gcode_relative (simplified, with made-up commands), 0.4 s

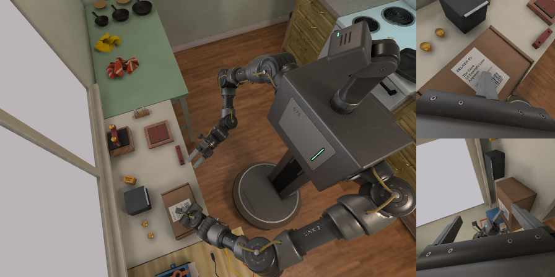R 488 -216 186, 92 36 -17, -19 0 -98, 110. L 622 -40 103, 29 -54 -79, -88 -47 0, 0. Base. Camera 533 172 1220, -15 -42 -90, -90 42 -4

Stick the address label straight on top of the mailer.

T2 G91 G1 X-32.2 Y0.6 Z0.9 A0.0 B0.0 C0.0 S0.3
